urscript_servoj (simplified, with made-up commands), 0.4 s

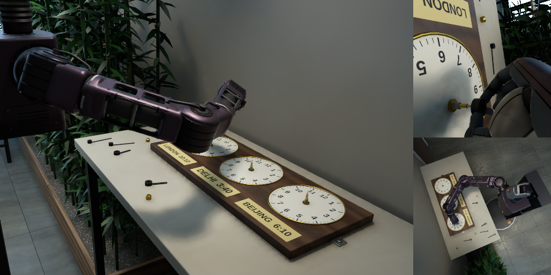R joints 67 37 -69 84 103 -61 -91, 552 -54 56, 43 21 -88, -43 90 0, 7, tips 15 25 90, 15 52 92, 5 37 57, -8 34 51, -18 34 46. Torso joints 642. Base. Camera -82 -966 474, 52 77 -36, 84 -55 3
servoj([1.1647, 0.6510, -1.2020, 1.4610, 1.8056, -1.0570, -1.5831])
rq_move(232)
set_thumb([0.015, 0.025, 0.090])
set_index([0.015, 0.052, 0.092])
set_middle([0.005, 0.037, 0.057])
set_ring([-0.008, 0.034, 0.051])
set_little([-0.018, 0.034, 0.046])
set_torso([0.642])
set_base([0.000, 0.000, 0.0000])

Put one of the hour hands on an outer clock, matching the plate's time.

servoj([1.1426, 0.6454, -1.2026, 1.4464, 1.8025, -1.0506, -1.6106])
rq_move(244)
set_thumb([0.015, 0.027, 0.090])
set_index([0.016, 0.048, 0.090])
